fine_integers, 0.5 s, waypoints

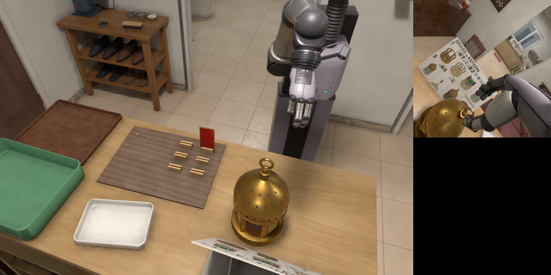R 595 -152 413, 5 -1 -100, 99 -11 5, 40, tips 13 8 104, 20 60 106, 5 62 105, -9 34 56. Base. Camera 1156 -276 893, -70 -12 -71, -14 99 -3
59542,-15215,41296,23110,20703,519,4014,1278,827,10442,1977,6026,10575,515,6174,10544,-852,3364,5567,0,0,0

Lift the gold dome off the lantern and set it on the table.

64180,-21197,34575,23784,19210,1030,2547,1234,1946,10399,1974,5483,10520,514,5579,10493,-824,3371,5575,48,61,7
